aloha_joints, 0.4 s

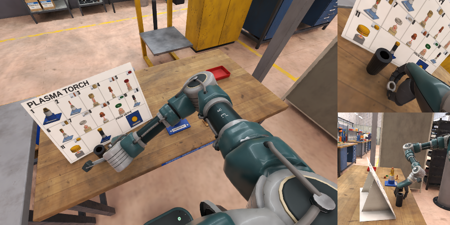R joints 73 18 -114 110 25 -80 111, 444 54 19, 1 0 -100, 100 0 1, 25, tips 15 25 124, 24 65 125, 6 65 125, -10 41 60, -22 40 55. Torso joints 763. Base. Head -24 53. Camera 122 -31 657, 55 -24 -80, -40 -92 0
[1.266, 0.317, -1.998, 1.914, 0.438, -1.391, 1.932, 0.26, 0.015, 0.025, 0.124, 0.024, 0.065, 0.125, 0.006, 0.065, 0.125, -0.010, 0.041, 0.060, -0.022, 0.040, 0.055, 0.763, 0.000, 0.000, 0.000, -0.413, 0.918]

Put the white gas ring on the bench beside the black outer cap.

[1.254, 0.309, -2.000, 1.899, 0.427, -1.384, 1.934, 0.11, 0.015, 0.029, 0.123, 0.023, 0.062, 0.125, 0.006, 0.065, 0.124, -0.010, 0.041, 0.061, -0.022, 0.040, 0.054, 0.763, 0.000, 0.000, 0.000, -0.413, 0.917]
